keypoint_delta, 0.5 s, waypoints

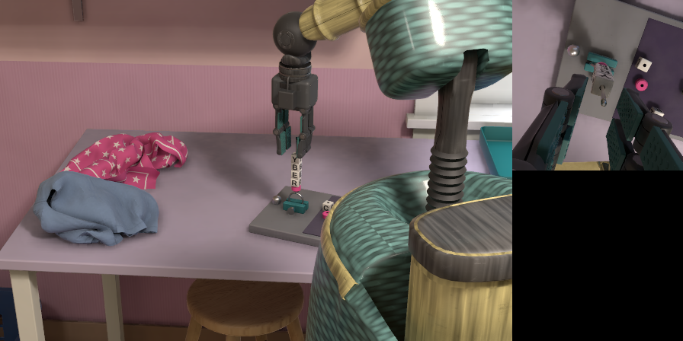R 72 691 1596, 0 100 1, 91 0 -41, 30. Camera 870, 0 43 90, 100 1 0

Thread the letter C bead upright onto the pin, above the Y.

R556472515500501501498501497
